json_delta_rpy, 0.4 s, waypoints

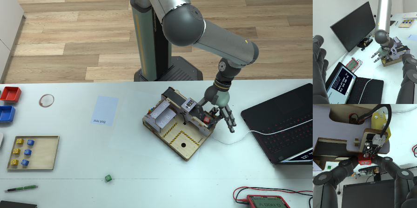R 515 -310 139, 16 -51 -85, 95 31 -1, 19, tips 0 -19 145, 23 103 129, 0 18 146, -23 103 129. L 558 98 551, 1 -98 -18, -90 7 -43, 126, tips 0 76 145, 23 -74 147, 0 -74 147, -23 -74 147. Camera 669 -691 1030, -35 29 -89, 70 71 -4

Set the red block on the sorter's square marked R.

{"right": {"position": {"x": -0.4, "y": -0.5, "z": 0.0}, "rotation": {"roll": 0.4, "pitch": -0.1, "yaw": 0.6}, "grip": 0.02, "thumb": {"thumb_x": 0.0, "thumb_y": 5.5, "thumb_z": -1.7}, "index": {"index_x": 0.0, "index_y": -4.0, "index_z": 3.5}, "middle": {"middle_x": 0.0, "middle_y": -7.9, "middle_z": -2.6}, "ring": {"ring_x": 0.0, "ring_y": -4.0, "ring_z": 3.5}}, "left": {"position": {"x": 0.3, "y": 0.1, "z": -0.1}, "rotation": {"roll": 0.0, "pitch": -0.1, "yaw": 0.0}}}
